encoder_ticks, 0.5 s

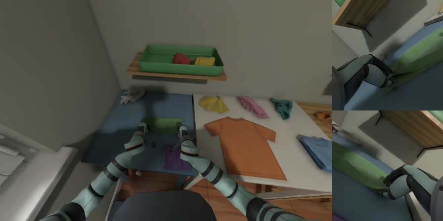R joints 13 19 -39 106 -16 -66 91, 487 -102 762, 47 13 -87, 87 -20 45, 17, tips 12 24 105, 18 54 105, 4 54 105. L joints 16 16 -33 101 -11 -57 74, 517 91 762, 45 -13 -88, -89 -5 -44, 12, tips 12 -28 105, 18 -52 106, 3 -51 105. Torso joints 232. Base. Head -3 41. Camera 147 -4 1354, 65 -4 -76, -5 -100 1
2201,2264,1608,3258,1861,1302,3087,17,12,24,105,18,54,105,4,54,105,2235,2229,1667,3201,1925,1398,2889,12,12,-28,105,18,-52,106,3,-51,105,232,0,0,2048,2016,2517

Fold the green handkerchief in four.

2194,2236,1624,3290,1943,1209,3035,23,12,21,105,17,56,105,4,57,105,2231,2214,1678,3238,2010,1299,2853,21,12,-21,104,18,-57,106,3,-58,105,232,0,0,2048,2016,2517
